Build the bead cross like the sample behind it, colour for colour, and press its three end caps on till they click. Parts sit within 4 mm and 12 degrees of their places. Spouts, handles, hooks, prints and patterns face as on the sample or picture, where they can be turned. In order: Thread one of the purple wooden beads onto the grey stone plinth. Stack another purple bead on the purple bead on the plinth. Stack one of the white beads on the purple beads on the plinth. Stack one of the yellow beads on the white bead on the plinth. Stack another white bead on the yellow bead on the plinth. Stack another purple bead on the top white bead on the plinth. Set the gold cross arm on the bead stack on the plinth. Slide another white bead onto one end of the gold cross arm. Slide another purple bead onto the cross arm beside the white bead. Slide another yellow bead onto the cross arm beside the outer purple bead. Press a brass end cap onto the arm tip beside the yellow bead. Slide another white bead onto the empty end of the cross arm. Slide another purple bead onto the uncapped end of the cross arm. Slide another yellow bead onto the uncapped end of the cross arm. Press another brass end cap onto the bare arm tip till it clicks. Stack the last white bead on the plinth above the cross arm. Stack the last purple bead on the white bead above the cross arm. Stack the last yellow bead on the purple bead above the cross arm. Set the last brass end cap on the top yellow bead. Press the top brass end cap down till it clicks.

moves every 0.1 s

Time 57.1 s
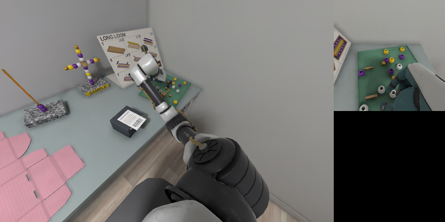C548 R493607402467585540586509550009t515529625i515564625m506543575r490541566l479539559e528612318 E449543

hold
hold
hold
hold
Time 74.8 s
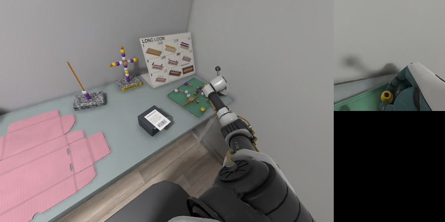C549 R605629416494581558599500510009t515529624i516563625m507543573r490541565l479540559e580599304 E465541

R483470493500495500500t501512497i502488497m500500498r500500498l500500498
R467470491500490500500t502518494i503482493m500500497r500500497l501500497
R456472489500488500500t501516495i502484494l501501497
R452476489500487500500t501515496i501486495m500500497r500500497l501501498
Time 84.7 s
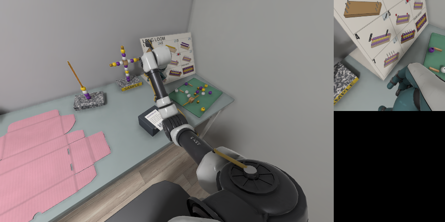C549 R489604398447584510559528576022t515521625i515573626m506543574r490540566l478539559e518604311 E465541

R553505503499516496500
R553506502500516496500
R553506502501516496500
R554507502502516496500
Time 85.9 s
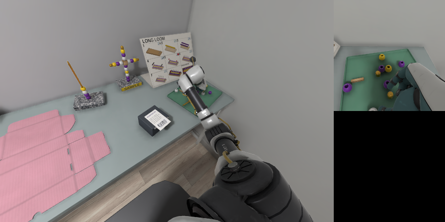C549 R559618404481585549597507524022t515521625i515573626m506543574r490540566l478539559e566609305 E465541

R551515502507512495500
R544517502507510496500
R535519502506508497500
R522520501504505498500
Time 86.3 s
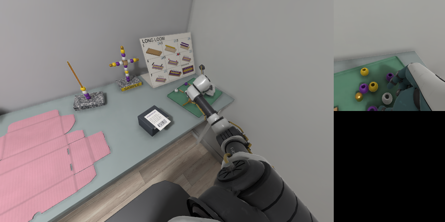C549 R577627406493581558599501511022t515521625i515573626m506543574r490540566l478539559e577607300 E465541

R508520500
R501514499
R499506498
hold
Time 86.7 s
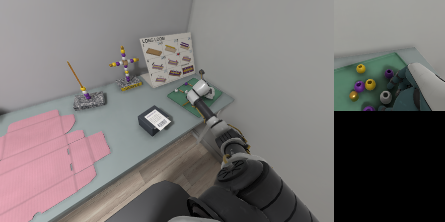C549 R578632406494581559599500510022t515521625i515573626m506543574r490540566l478539559e576609298 E465541

hold
hold
R500498500t500506500i500493500
hold
R499498500i500492499
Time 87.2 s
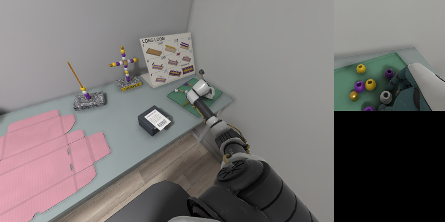C549 R578632406494581559599500510019t515523625i515570626m506543574r490540566l478539559e576609298 E465541

Rt500504499i500494499
Rt500512497i501488497m500500498r500500498l500501499
Rt501516495i502485495m500500497r500500497l501500497
Rt500509498i501492498m500500497l501501497
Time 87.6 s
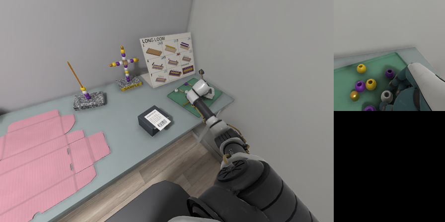C549 R578632407494581558599500510009t515529624i515563625m506544572r490540565l479539558e576609298 E465541

R500495498t500506499i501494499m500500497r500500497
R500486498m500500497r500500497l500500498
R497476497500499499500t501505499m500500497l500500498
R484469495500495500500t500504499i500496499m500500497r499500497l500500498
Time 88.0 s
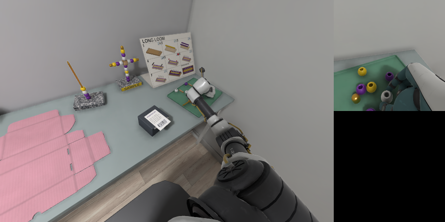C549 R578628406494581558599500511010t515528624i515563625m507544569r491540561l479540555e577607299 E465541

R469467493500490500500t500503499i500497499r499501498l500501499
R459469491500487500500
R454472491500485500500r500501500
R453474491500485500500m500500501
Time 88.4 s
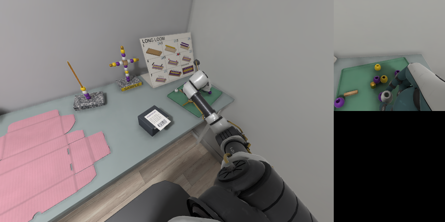C549 R564616404485581557597500526011t515528624i515564625m507544567r490541559l478540554e575607300 E465541

R452474491500485500500
R452475491500485500500
R452476491500485500500
R452477491500485500500
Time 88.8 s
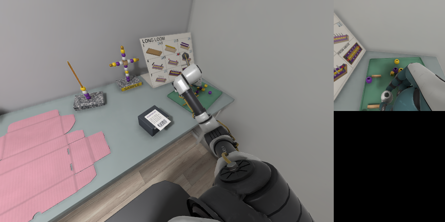C549 R540605399472581551587500549011t515528624i515564625m507544568r490541560l478541554e564612303 E465541

R451477491500484500500t500505499i501495499
R451478491500485501500
R451478491500485501500
R451478491500485500500m500500499
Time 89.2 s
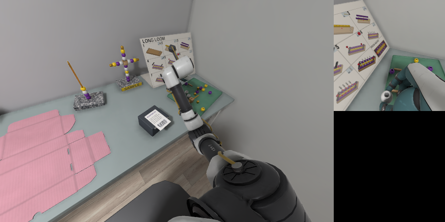C549 R519596396460581543574500568011t515528624i516564625m507544568r490541560l478541554e545614306 E465541

R451479491501485500500
R451480491501485500500
R451480491500485500500
R450480491500485501500
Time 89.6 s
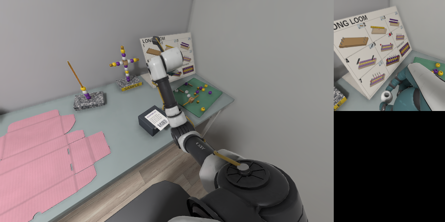C549 R497588392452581533557500582011t515528624i516563625m507544567r490541560l478541554e525611307 E465541

R449481491500485501500
R450481491500485500500
R449481491500485500500
R450482491500485500500
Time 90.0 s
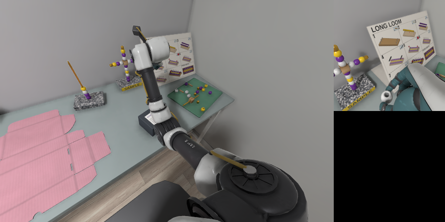C549 R478581389446581523539500592011t515528624i516563625m507544567r490541560l478541554e508604307 E465541

R449482491500485500500
R449483491501485501500
R448484490501485501500t501505499
R448484490500485500500t501506499i501494498r500501499
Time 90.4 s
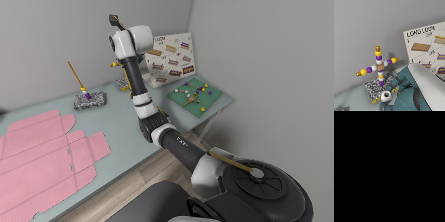C549 R453574384442581509515500599011t515528624i516563625m507544567r490541560l478541554e495595305 E465541

R448484491500485500500m500500499l500500499
R449486491500485501500
R448488491500485501500t500508498i500493498m500501498r500500499
R448489491501485500500t501510498i501491498m500501498r500500498l500501499
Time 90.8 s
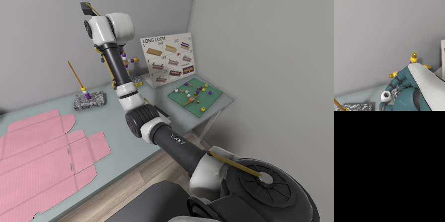C549 R430569380442581495492501600010t516528624i516563625m507544566r490542559l478541553e486583304 E465541

R448490491501486500500t501511497m500501498r500501498l500501498
R449492491500486501500m500500498
R452494491500487501500t500508498i501492497r500501498
R463496493500490501500t500505499i501494498r500500499
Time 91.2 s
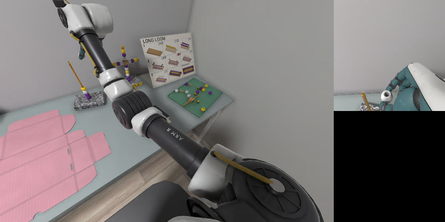C548 R408566376444581482471500596010t516529624i515563625m507545563r490543557l478542551e480568303 E465541

R475497495501494501500t499504500i500495499m500500501r500499501l501500501
R489499497501497500500t500506499i501494499m500500502l501499502
R497499498500499500500t500508498i501492498l501500501
Rt500506498i501494498
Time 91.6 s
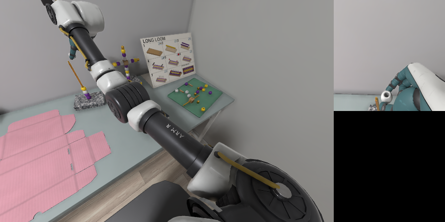C548 R401566375445581479464500593010t515528624i515563625m507544565r490542558l479541553e479562303 E465541

Rt500503499i500496499l500500501
R499498498i500497499m500500502r500500502
R492500496t500504499i500496499m500499503r500499502l500499502
R486501493
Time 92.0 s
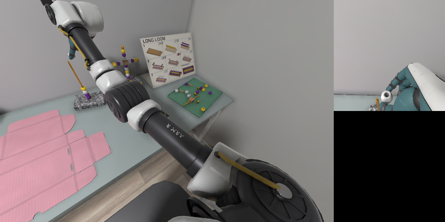C549 R400566375445581479465500594011t515528624i515564625m507544566r490542559l478541554e478561302 E465541

R485504492
R488507493
R494509496
R499511498
